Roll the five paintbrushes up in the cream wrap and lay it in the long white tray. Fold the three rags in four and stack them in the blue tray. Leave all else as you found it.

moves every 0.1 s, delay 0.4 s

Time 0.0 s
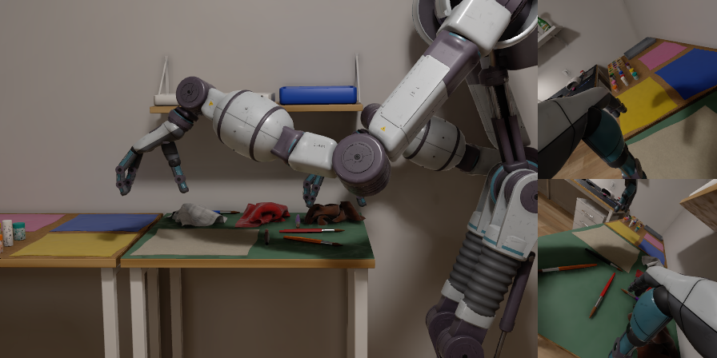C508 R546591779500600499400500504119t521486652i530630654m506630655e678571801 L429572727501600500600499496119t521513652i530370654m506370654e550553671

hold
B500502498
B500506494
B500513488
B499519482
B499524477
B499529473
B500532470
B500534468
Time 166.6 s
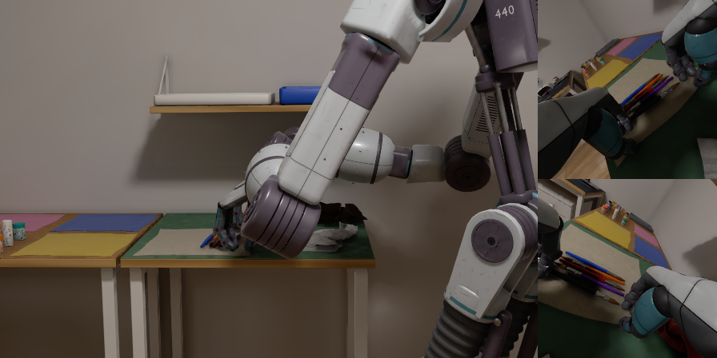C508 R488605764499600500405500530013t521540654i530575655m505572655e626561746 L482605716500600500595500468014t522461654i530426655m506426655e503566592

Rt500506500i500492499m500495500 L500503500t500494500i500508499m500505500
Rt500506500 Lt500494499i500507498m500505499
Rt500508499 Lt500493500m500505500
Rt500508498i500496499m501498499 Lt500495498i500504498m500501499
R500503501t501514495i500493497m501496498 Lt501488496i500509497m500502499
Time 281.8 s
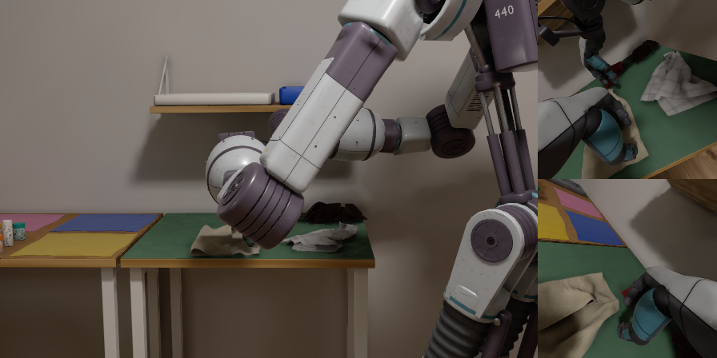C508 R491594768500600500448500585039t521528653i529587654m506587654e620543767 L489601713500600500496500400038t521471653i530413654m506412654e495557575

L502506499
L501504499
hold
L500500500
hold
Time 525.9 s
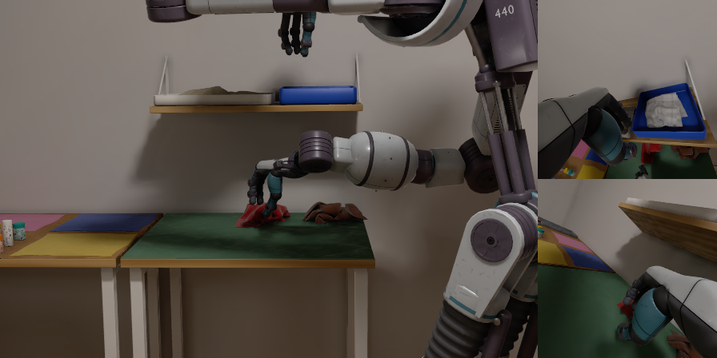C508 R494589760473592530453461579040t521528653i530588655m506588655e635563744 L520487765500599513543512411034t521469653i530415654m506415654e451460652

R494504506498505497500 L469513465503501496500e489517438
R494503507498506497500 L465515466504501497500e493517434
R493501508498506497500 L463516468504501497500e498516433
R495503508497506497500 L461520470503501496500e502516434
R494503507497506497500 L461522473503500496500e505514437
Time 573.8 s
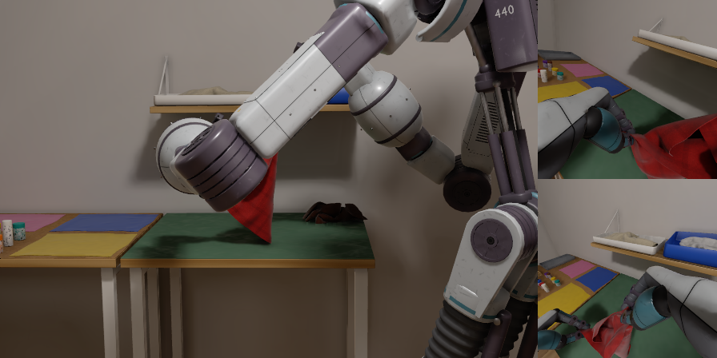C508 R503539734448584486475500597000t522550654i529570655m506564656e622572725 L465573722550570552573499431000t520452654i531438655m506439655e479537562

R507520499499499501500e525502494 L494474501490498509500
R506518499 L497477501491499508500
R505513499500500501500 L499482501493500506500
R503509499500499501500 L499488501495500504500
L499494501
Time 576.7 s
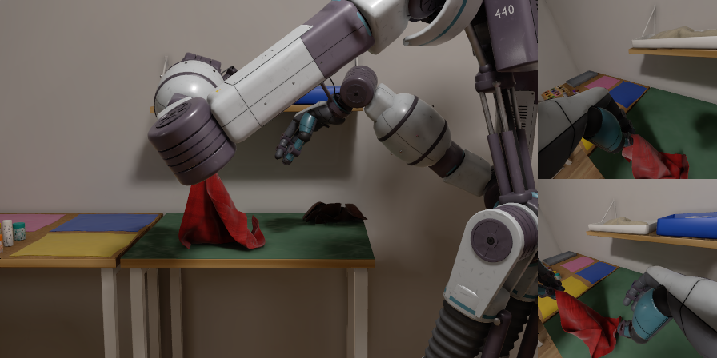C508 R511553733445582484473500596034t521531654i530586655m506585655e644575717 L456552722524593528576500435000t520452654i531438655m506439655e467529576

hold
L500498500
R501500500500500501500 L501492500498498501500
R502500500500501502500 L501483500496496503500
R505501499499501502500 L502474502493495505500
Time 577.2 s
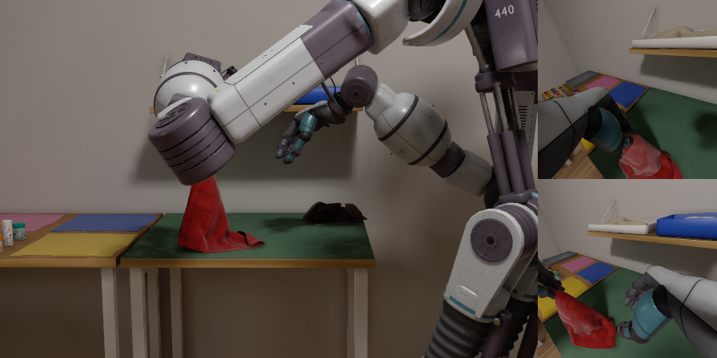C508 R511553733445582484473500596034t521530653i530586655m506585655e644575717 L456552722524593528576500435000t520452654i531438655m506439655e467529576

R507502498499501503500 L503468503491494505500
R508502499499501504500 L503467503490493506500
R508503498499501504500 L503468502490493506500
R509503497499501504500 L503471502489492506500
R510504496499502504500e521500492 L503474502489492506500
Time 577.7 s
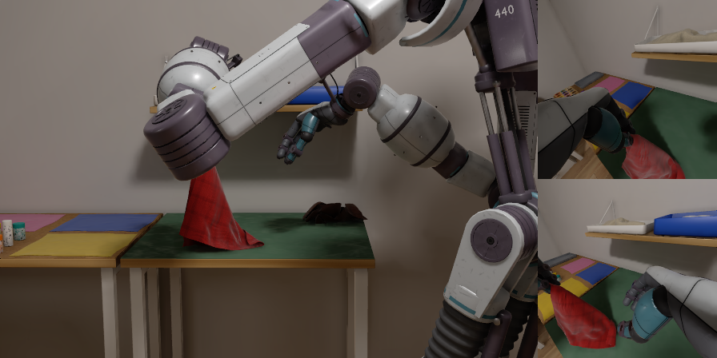C508 R512553733442580484474500596034t521531653i530586655m506585655e646575716 L457544722518596523580500440000t520452654i531438655m506439655e464528581

R511506496499503505500 L504478503490493506500
R511508495499504507500 L504481502490494506500
R513512492498507509500 L504483502490494505500e492484531
R515516490498508510500 L504485502491494503500e488475526
R515520488499509510500 L506488502492495503500e482462519
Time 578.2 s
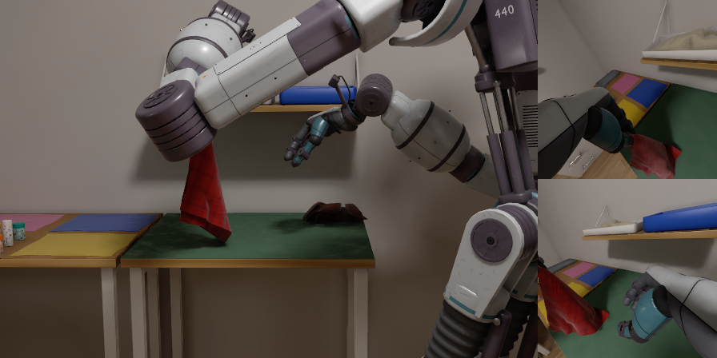C508 R517555731436575485477500597034t521531653i530586655m506585655e655576711 L458528722505600507588499452000t520452654i531438655m506439655e458522600

R514521488499508510500 L505492501493495503500e480454512
R512517490499506508500 L503494500495496502500e484457508
R509513493499504505500 L501496500496497501500e490467505
R504508496 Le495483503
R501502499500501501500
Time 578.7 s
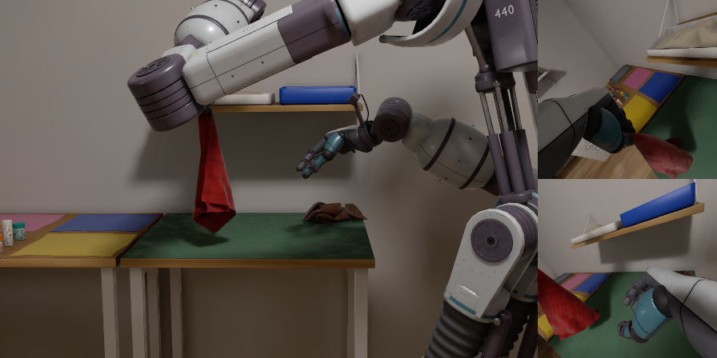C508 R524563726423563493490500600034t521531653i530586655m506585655e672575692 L460521723496600492592500462000t521452654i531438655m506439655e452510614

hold
hold
hold
L501500500
hold
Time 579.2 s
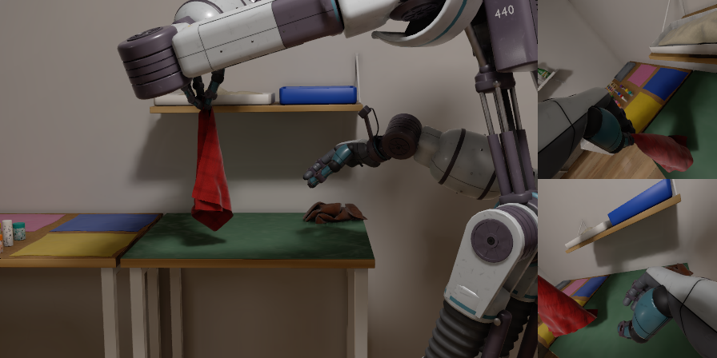C508 R526567724418557496495500600034t521531653i530586655m506585655e680573680 L460519722495599487594500465000t521452654i531437655m506439655e447496617

hold
hold
hold
hold
hold
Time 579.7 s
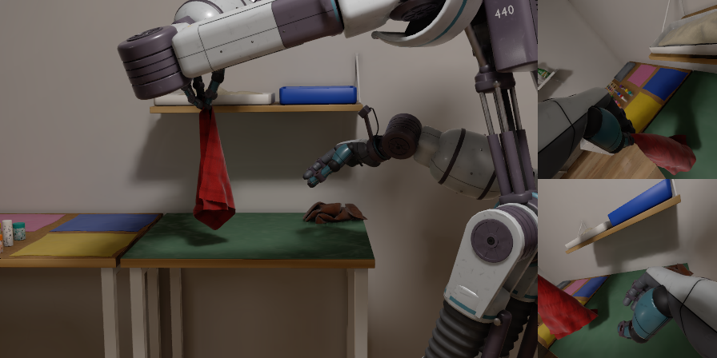C508 R526567724418557496495500600034t521531653i530586655m506585655e680573680 L461519722495599487594500465000t521452654i531437655m506439655e447496617

hold
hold
hold
hold
hold
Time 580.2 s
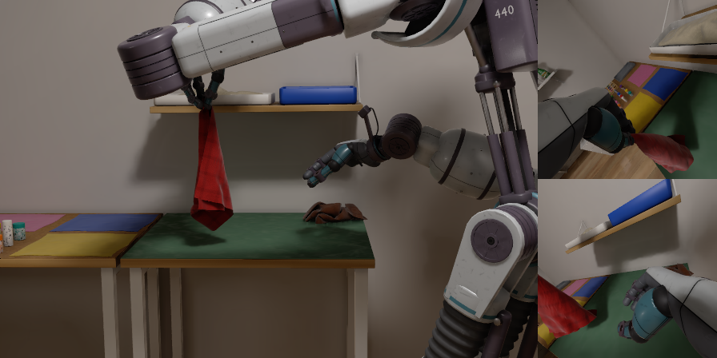C508 R526567724418557496495500600034t521531653i530586655m506585655e680573680 L461519722495599487594500465000t521452654i531437655m506439655e447496617

hold
hold
hold
hold
hold
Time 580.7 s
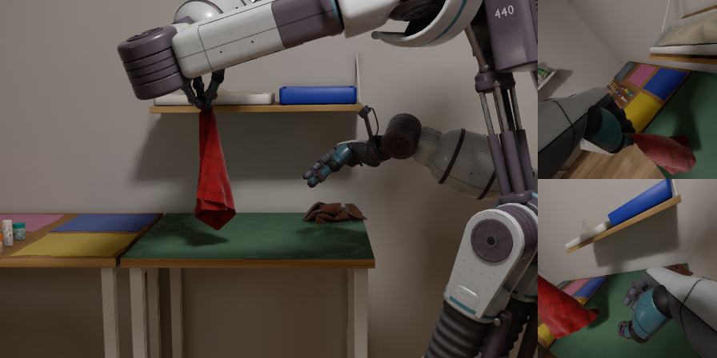C508 R526567724418557496495500600034t521531653i530586655m506585655e680573680 L461519722495599487594500465000t521452654i531437655m506439655e447496617

hold
hold
hold
hold
hold
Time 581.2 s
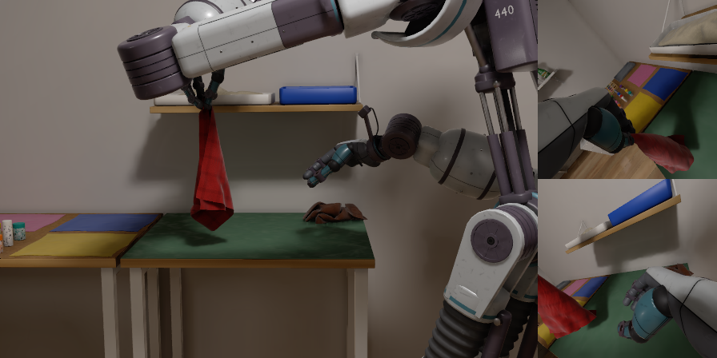C508 R526567724418557496495500600034t521531653i530586655m506585655e680573680 L461519722495599487594500465000t521452654i531437655m506439655e447496617

hold
hold
hold
hold
hold
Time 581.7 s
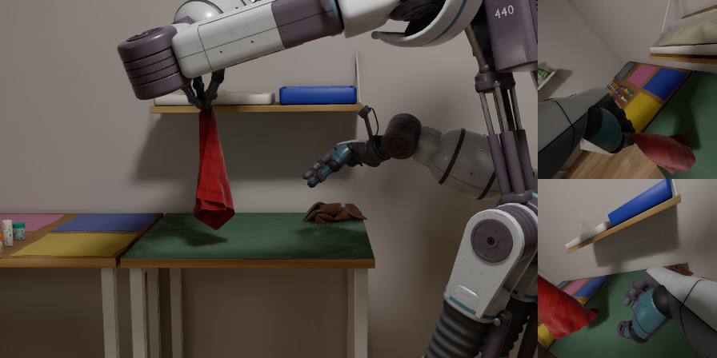C508 R526567724418557496495500600034t521531653i530586655m506585655e680573680 L461519722495599487594500465000t521452654i531437655m506439655e447496617

hold
hold
hold
hold
hold
